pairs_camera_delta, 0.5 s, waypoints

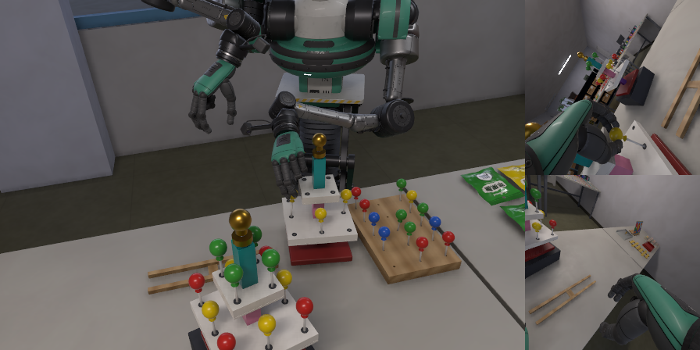R -102 -119 957, 10 86 49, -84 34 -42, 45, tips 15 17 125, 23 77 125, 7 77 125, -10 41 66, -22 39 59. L 69 37 979, 30 95 13, 24 -20 95, 18, tips 15 -30 124, 24 -63 125, 7 -63 125, -10 -43 56, -22 -42 51. Base. Camera 754, -6 -83 -56

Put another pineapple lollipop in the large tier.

R: position x=+0 y=+0 z=+0 grip=-1 thumb thumb_x=+0 thumb_y=+0 thumb_z=+0 index index_x=+0 index_y=+0 index_z=+0 middle middle_x=+0 middle_y=-1 middle_z=+0 ring ring_x=+0 ring_y=+0 ring_z=+0 little little_x=+0 little_y=+0 little_z=+0 | L: position x=-2 y=+7 z=+11 rotation rx=-1.2 ry=+1.8 rz=-2.0 grip=-14 thumb thumb_x=+0 thumb_y=-8 thumb_z=-2 index index_x=+0 index_y=+2 index_z=+0 middle middle_x=-1 middle_y=+6 middle_z=-2 ring ring_x=+0 ring_y=+0 ring_z=+0 little little_x=+1 little_y=+1 little_z=+1 | base forward=+0 left=+0 turn_left=+0.0
